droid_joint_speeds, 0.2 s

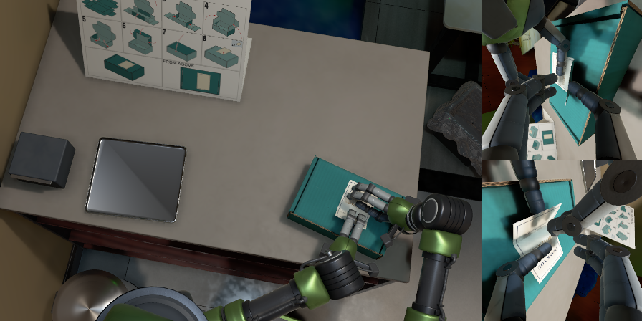R joints -7 3 100 17 -100 -65, 503 -28 107, 17 82 -55, 19 52 83, 33, tips 0 -25 145, 12 26 146, -12 26 146. L joints -47 -10 114 -11 -91 39, 446 -28 113, 84 -10 -54, -53 6 -84, 17, tips 0 19 146, 12 -15 147, -12 -15 147. Torso joints 698. Base. Camera 134 137 1365, 28 9 -96, 33 -94 0

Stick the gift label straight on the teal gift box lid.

[0.00, 0.00, 0.00, 0.00, 0.00, 0.00, 0.55, 0.000, -0.006, 0.000, 0.000, 0.000, 0.000, 0.000, 0.000, 0.000, -0.01, -0.01, 0.02, 0.00, -0.02, 0.01, 0.99, 0.000, -0.004, -0.005, 0.000, 0.000, 0.000, 0.000, 0.000, 0.000, 0.000, 0.000, 0.000, 0.00]
